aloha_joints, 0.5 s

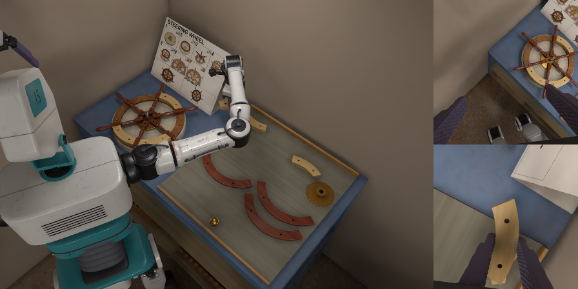R joints 84 94 -76 77 -95 91 -63, 345 -684 132, 8 -9 -99, 71 -69 12, 36. L joints 142 19 -85 66 -55 105 -131, 417 51 529, 27 -25 -93, -23 -95 19, 128. Torso joints 362. Base. Camera -639 -185 1311, 55 -24 -80, -39 -92 0
[2.477, 0.328, -1.477, 1.160, -0.957, 1.841, -2.283, 1.00, 1.458, 1.649, -1.334, 1.345, -1.655, 1.587, -1.104, 0.28, 0.362, 0.000, 0.000, 0.000]

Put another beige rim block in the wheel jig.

[2.478, 0.329, -1.477, 1.161, -0.957, 1.840, -2.283, 1.00, 1.445, 1.403, -1.288, 1.427, -1.681, 1.623, -1.006, 0.00, 0.362, 0.000, 0.000, 0.000]
